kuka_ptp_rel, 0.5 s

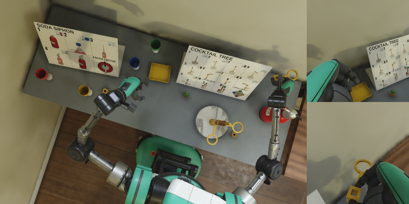R joints 80 35 -47 71 26 -83 93, 736 -307 216, 46 23 -86, 45 -89 0, 10, tips 15 30 124, 16 65 125, 6 45 63, -10 42 56, -22 42 51. L joints 94 77 -41 102 105 -88 40, 461 301 402, -1 -50 -86, -100 1 1, 25, tips 14 -19 124, 15 -75 125, 7 -44 75, -10 -40 66, -22 -39 59. Torso joints 222. Base. Camera 368 242 1414, 6 1 -100, 29 -96 1

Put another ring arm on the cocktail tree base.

R: PTP_REL {A1 -1.87, A2 9.23, A3 7.53, A4 16.88, A5 15.99, A6 -2.57, A7 -15.22}
R: GRIP(0.0)
R: SET_thumb({thumb_x 0.1, thumb_y 2.0, thumb_z 0.0})
R: SET_index({index_x -0.1, index_y -1.1, index_z -1.0})
L: PTP_REL {A1 -0.04, A2 -0.01, A3 -0.02, A4 -0.09, A5 -0.01, A6 0.03, A7 -0.08}
L: GRIP(25.6)
